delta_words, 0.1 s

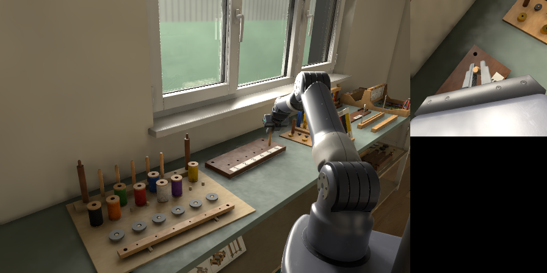R 325 541 1390, -7 77 64, 99 0 10, 12. Base. Camera 649, 0 38 92, 100 -1 0

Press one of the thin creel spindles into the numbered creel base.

R down 14 close 12 B500500500
